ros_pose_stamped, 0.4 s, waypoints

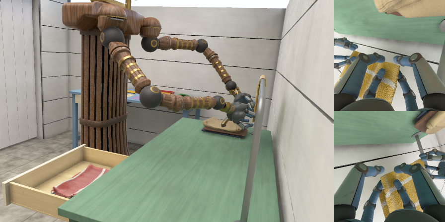R 852 113 980, 64 67 -38, -7 54 84, 45, tips 0 -33 178, 32 0 179, 0 32 179, -30 0 179. L 841 331 978, 65 -55 -53, -17 57 -80, 41, tips 0 29 179, 30 0 179, 0 -31 179, -32 0 179. Base. Camera 928 -1515 1343, -35 91 -22, 93 37 7
right_pose: {position: {x: 0.8517, y: 0.1132, z: 0.9798}, orientation: {x: 0.135, y: 0.821, z: 0.458, w: 0.313}}
right_gripper: {position: 0.0446}
right_thumb: {thumb_x: 0.0000, thumb_y: -0.0326, thumb_z: 0.1785}
right_index: {index_x: 0.0324, index_y: -0.0004, index_z: 0.1788}
right_middle: {middle_x: 0.0001, middle_y: 0.0316, middle_z: 0.1789}
right_ring: {ring_x: -0.0299, ring_y: -0.0001, ring_z: 0.1792}
left_pose: {position: {x: 0.8409, y: 0.3307, z: 0.9776}, orientation: {x: -0.231, y: 0.843, z: -0.401, w: 0.275}}
left_gripper: {position: 0.0405}
left_thumb: {thumb_x: 0.0000, thumb_y: 0.0292, thumb_z: 0.1791}
left_index: {index_x: 0.0303, index_y: -0.0001, index_z: 0.1790}
left_middle: {middle_x: 0.0001, middle_y: -0.0310, middle_z: 0.1789}
left_ring: {ring_x: -0.0320, ring_y: 0.0004, ring_z: 0.1788}
base: {forward: 0.0000, left: 0.0000, turn_left: 0.000}

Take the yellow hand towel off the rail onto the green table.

right_pose: {position: {x: 0.8535, y: 0.1131, z: 0.9837}, orientation: {x: 0.135, y: 0.821, z: 0.458, w: 0.313}}
right_gripper: {position: 0.0307}
right_thumb: {thumb_x: 0.0000, thumb_y: -0.0247, thumb_z: 0.1789}
right_index: {index_x: 0.0246, index_y: -0.0004, index_z: 0.1789}
right_middle: {middle_x: 0.0001, middle_y: 0.0234, middle_z: 0.1790}
right_ring: {ring_x: -0.0218, ring_y: 0.0000, ring_z: 0.1793}
left_pose: {position: {x: 0.8432, y: 0.3298, z: 0.9808}, orientation: {x: -0.230, y: 0.843, z: -0.401, w: 0.276}}
left_gripper: {position: 0.0273}
left_thumb: {thumb_x: 0.0000, thumb_y: 0.0219, thumb_z: 0.1792}
left_index: {index_x: 0.0219, index_y: -0.0001, index_z: 0.1791}
left_middle: {middle_x: 0.0001, middle_y: -0.0233, middle_z: 0.1790}
left_ring: {ring_x: -0.0242, ring_y: 0.0004, ring_z: 0.1789}
base: {forward: -0.0001, left: 0.0000, turn_left: 0.000}
